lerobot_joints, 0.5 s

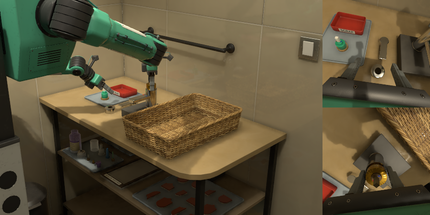R joints 65 -4 -77 47 62 -83 -93, 690 61 146, 0 -1 -100, -61 -79 0, 53. L joints 8 41 -38 113 5 -59 -130, 560 250 116, 70 -4 -71, -5 -100 1, 76. Torso joints 815. Base. Camera -596 -1286 771, 66 66 -37, 71 -71 0
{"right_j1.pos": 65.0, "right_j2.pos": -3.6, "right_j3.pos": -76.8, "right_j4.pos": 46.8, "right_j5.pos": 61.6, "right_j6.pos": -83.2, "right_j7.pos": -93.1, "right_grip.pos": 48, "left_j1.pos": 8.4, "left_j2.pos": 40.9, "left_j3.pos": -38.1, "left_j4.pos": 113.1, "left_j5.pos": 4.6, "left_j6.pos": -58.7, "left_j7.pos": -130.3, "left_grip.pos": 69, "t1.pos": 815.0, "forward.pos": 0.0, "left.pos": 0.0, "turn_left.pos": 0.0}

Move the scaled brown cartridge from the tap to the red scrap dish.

{"right_j1.pos": 67.1, "right_j2.pos": -3.2, "right_j3.pos": -82.0, "right_j4.pos": 46.7, "right_j5.pos": 66.8, "right_j6.pos": -81.3, "right_j7.pos": -151.8, "right_grip.pos": 32, "left_j1.pos": 8.4, "left_j2.pos": 40.9, "left_j3.pos": -38.2, "left_j4.pos": 113.1, "left_j5.pos": 4.5, "left_j6.pos": -58.6, "left_j7.pos": -130.3, "left_grip.pos": 69, "t1.pos": 815.4, "forward.pos": -0.1, "left.pos": -0.1, "turn_left.pos": 0.0}
